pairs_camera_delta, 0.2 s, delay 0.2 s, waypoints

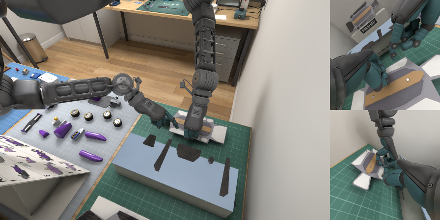R -15 62 713, 21 72 66, 86 19 -48, 0, tips 33 78 94, 29 110 121, 5 40 64, -10 38 59. L 97 98 710, 1 70 71, 33 -68 66, 0, tips 18 -38 106, 19 -57 108, 6 -44 74, -10 -40 66. Base. Camera 1470, -2 -67 -74

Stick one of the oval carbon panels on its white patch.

R: position x=+1 y=+0 z=+0 rotation rx=-0.2 ry=+0.7 rz=-0.6 thumb thumb_x=+0 thumb_y=+0 thumb_z=+0 index index_x=+0 index_y=+0 index_z=+0 middle middle_x=+0 middle_y=+0 middle_z=+0 ring ring_x=+0 ring_y=-1 ring_z=+1 | L: position x=+9 y=+2 z=-2 rotation rx=+0.3 ry=+0.3 rz=-0.2 thumb thumb_x=-1 thumb_y=+0 thumb_z=+1 index index_x=+0 index_y=+0 index_z=+0 middle middle_x=+0 middle_y=+0 middle_z=+0 ring ring_x=+0 ring_y=+0 ring_z=+0 | base forward=+0 left=+0 turn_left=+0.0
